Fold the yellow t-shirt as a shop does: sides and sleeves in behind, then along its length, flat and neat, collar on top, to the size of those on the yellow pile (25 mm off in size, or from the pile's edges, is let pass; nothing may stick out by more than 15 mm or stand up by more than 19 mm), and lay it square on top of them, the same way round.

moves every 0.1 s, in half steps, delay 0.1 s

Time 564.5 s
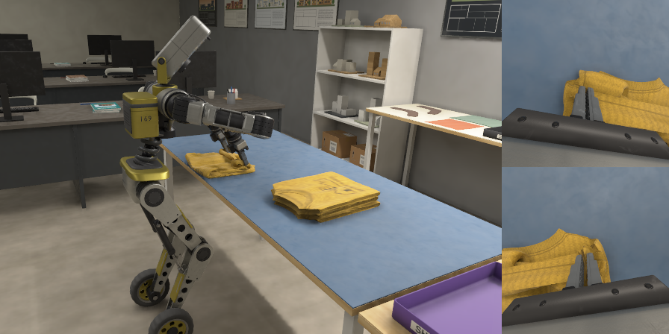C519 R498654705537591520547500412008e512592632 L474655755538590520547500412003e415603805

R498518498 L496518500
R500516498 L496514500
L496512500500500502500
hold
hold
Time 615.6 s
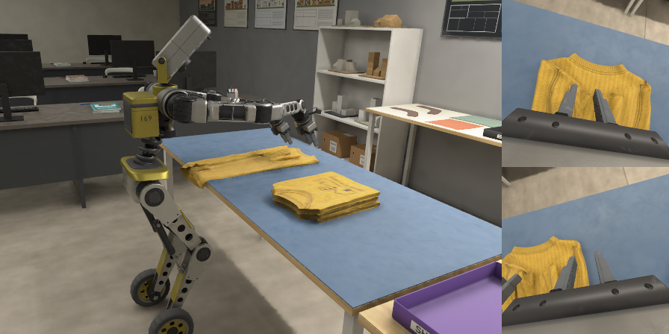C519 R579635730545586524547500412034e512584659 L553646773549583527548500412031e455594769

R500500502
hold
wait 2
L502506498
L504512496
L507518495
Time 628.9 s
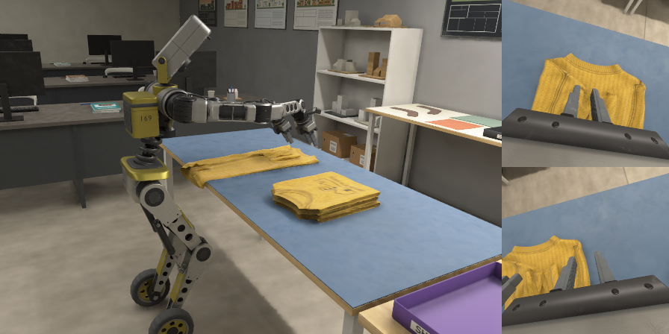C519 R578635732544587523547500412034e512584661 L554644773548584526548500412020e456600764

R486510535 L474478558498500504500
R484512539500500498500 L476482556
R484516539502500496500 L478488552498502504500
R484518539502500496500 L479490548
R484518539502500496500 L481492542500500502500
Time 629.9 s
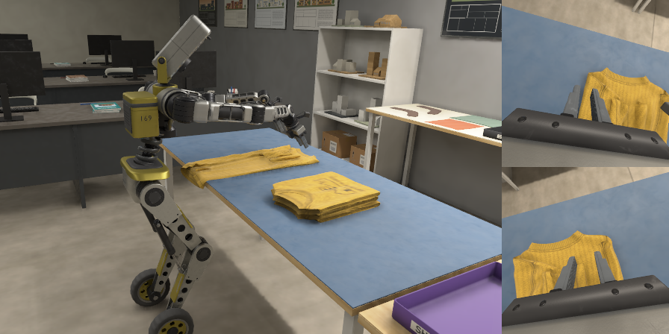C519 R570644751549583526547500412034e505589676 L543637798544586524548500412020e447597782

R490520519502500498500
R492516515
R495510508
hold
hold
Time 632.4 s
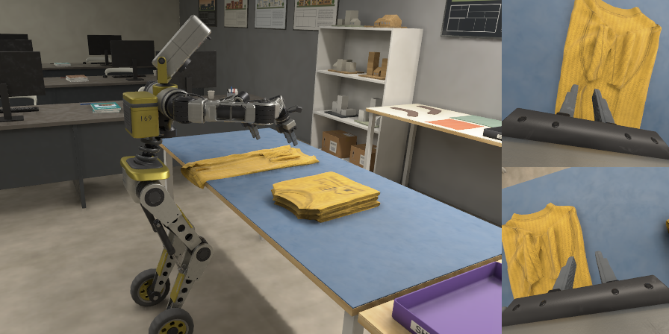C519 R552631717540589522547500412037e514580636 L509637755535592519548500412031e437608788

R461496448495500506500 L457518435497500508500e511490495
R461496450497500506500 L460522439495502506500e511492493
R461496450 L462524446495502506500e509492495
R463498454498500504500 L465526454497500506500e509500491
R464500458498500504500 L470526461497500506500
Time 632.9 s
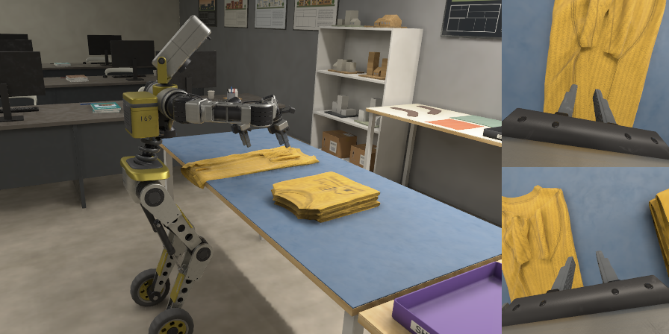C519 R541630703536591520547500412040e511578622 L498643739530594516547500412031e439606787

R468500462498500504500 L475528467
R470500465498500504500 L481530472498500504500
R473500471498500504500 L484538478
R478502478 L486544484
R487502487 L491542491
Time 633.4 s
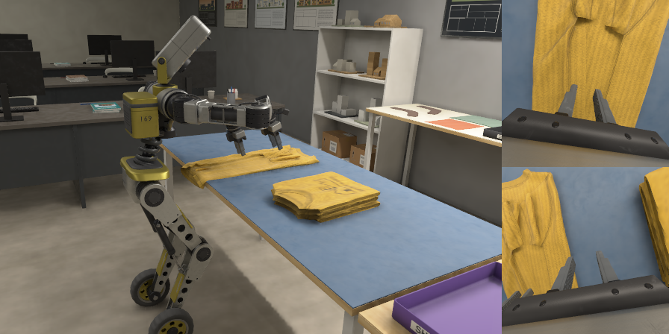C519 R533630693534592518547500412040e508578612 L492652731527595515547500412031e440611784

L496538496
L500534498
L500528500500500500496
L498516502
L497504506500500500495
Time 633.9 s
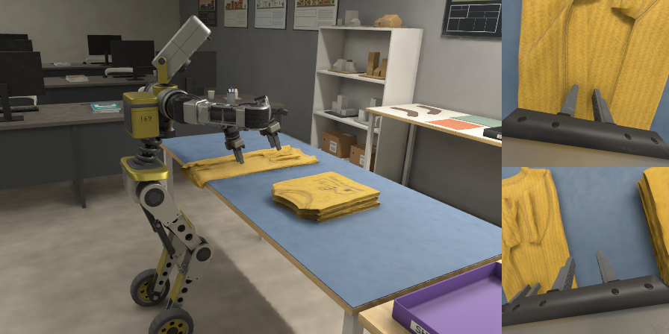C519 R532630692533593518547500412040e507578610 L491661730527595515548500412027e438615783

L497500506
L497500506500500500494
L497500506
L497500506500500500492
L497500506500500500492
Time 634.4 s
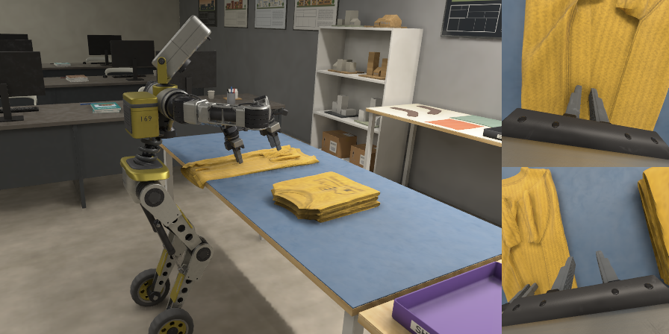C519 R532630692533593518547500412040e507578610 L491661732527595515547500412006e437615784

L495500508500500500495
hold
hold
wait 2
L500494500
L498488498
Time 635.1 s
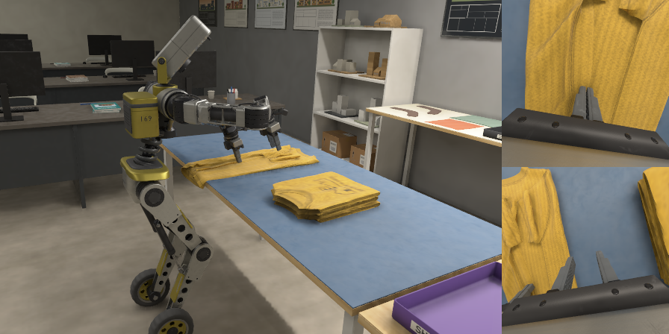C519 R532630692533593518547500412040e507578610 L490661733527595515547500412002e436615785

L497486492
L493490489
L491494487
L490498485
L491502489
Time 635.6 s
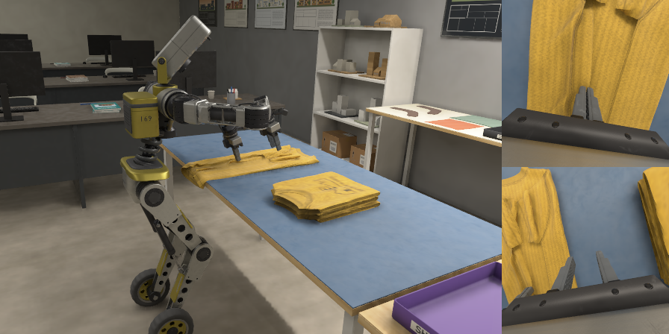C519 R532630692533593518547500412040e507578610 L489658731527595515548500412002e437615784

L495504493
hold
hold
L498500500
hold
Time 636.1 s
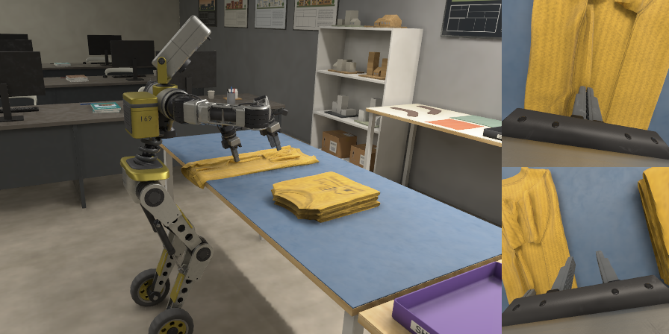C519 R532630692533593518547500412040e507578610 L487659729527595515547500412002e437615783

L500502500
L502504498
L502506496500500500520
L503506494
L503500494500500500506
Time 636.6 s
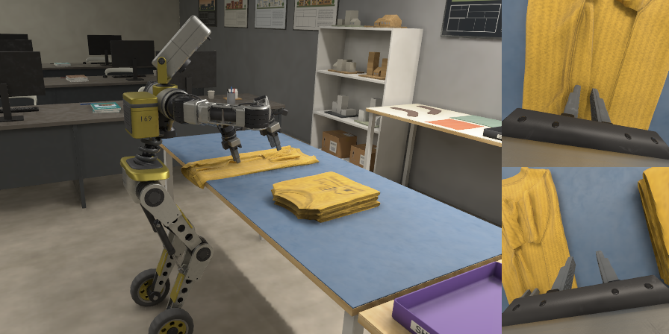C519 R532630692533593518547500412040e507578610 L488659729527595515548500412022e437616783

L500488496
L500474500500500500504
L498462502e511472509
L498456504500500498505e514454516
L495454510e512448519
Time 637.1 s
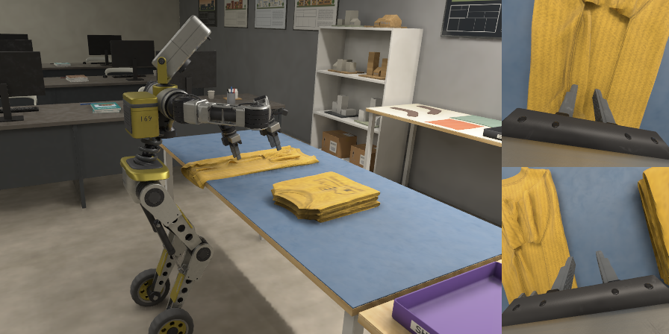C519 R532630692533593518547500412040e507578610 L487653728527595515548500412034e439613783

L493452513502500498505e510448519
R500500500 L488452521502500498500e499458524
L483452528502500496505e488460533
L480456536502500496500e482454538
L480460538502500496504e478446540
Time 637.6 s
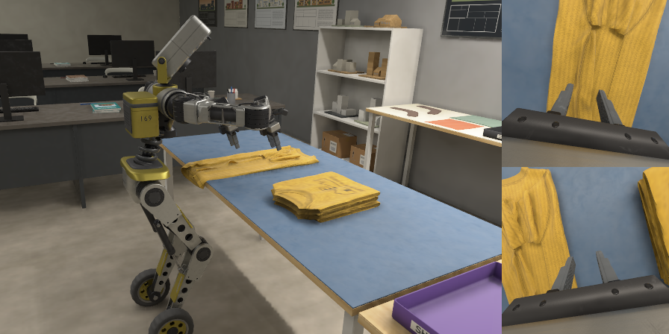C519 R532630692533593518547500412040e507578610 L484640734530594516547500412044e440600790

L478466540e472456537
L478470538500500498500
L480478534500500498500
L485484529502500498500
L492492515
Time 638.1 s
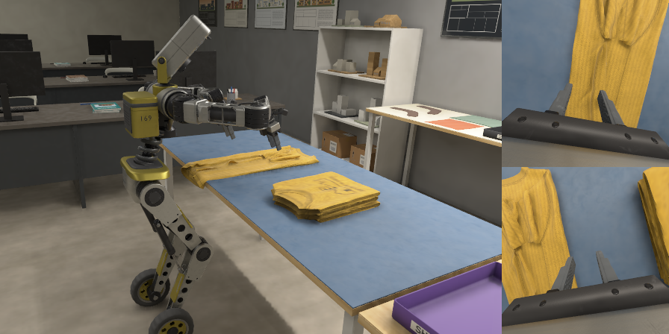C519 R532630692533593518547500412040e507578610 L479632744533593517547500412048e432590799

hold
L500500500
hold
B499500500
B493500500
B483500500
B471500500
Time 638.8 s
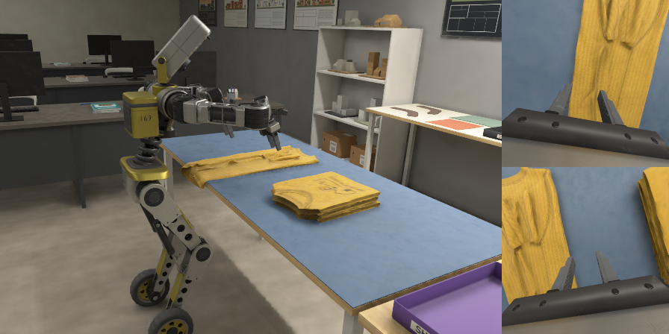C519 R531630692533593518547500412040e506578610 L477632745533593518547500412048e429590800

R496498498500500500500 B459500500
R498498500 B450500500
B443500499
B439500499
B436500500
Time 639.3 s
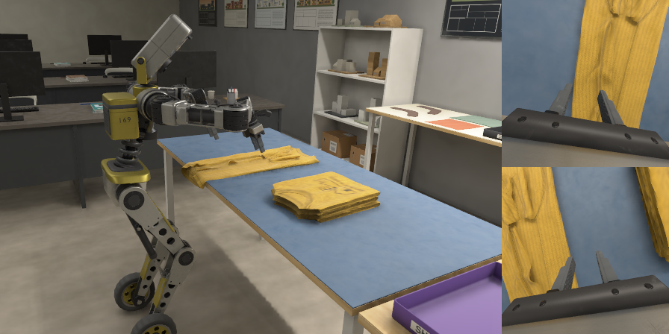C519 R510630681533593518547500412040e486578599 L457631734533593518547500412048e409590789

B436500500
B439500500
B443500500
B450500500
B459500499
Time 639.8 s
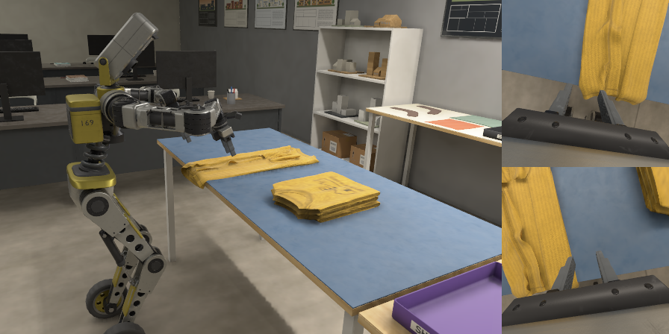C519 R480630665533593518547500412040e456578583 L427631718533593518547500412048e379590773

B469500499
B481500500
B493500500
hold
R502502500
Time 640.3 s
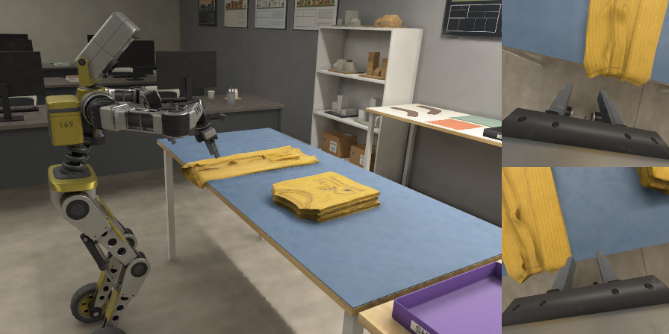C519 R467630658533593518547500412040e443578576 L413631711533593518547500412048e366590766

hold
hold
hold
hold
R494500497500496498500 L500500500496496498500
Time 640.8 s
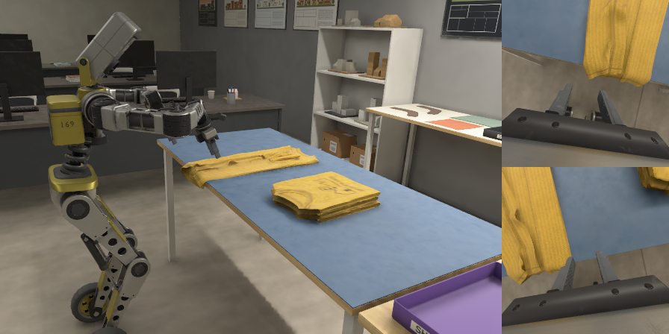C519 R468630658533593518547500412040e443578576 L414631711533593518547500412048e366590767

R490500495499490494503 L500500498492492497500
R487500493497486494500 L500500498490490497500
R485500494499484494500 L500502498490488495503
R485500494499484492500 L500502500490488495500
R485502492497482490503 L502500498488486495500
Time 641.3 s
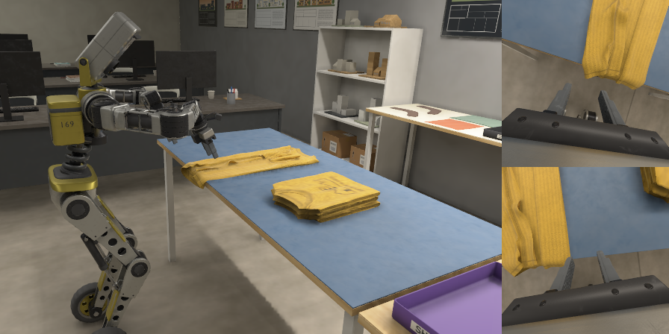C519 R464630656536591520556496417043e441578574 L414632711535593514554492416051e365591768

R483502494497480490500 L502500498487484493500
R483502494497480490500 L502502498485484492503
R482502496497478488500 L502504498485484492500
R482502496497476488505 L502504498485482492500
R482504496497474488500 L502504498483480492500
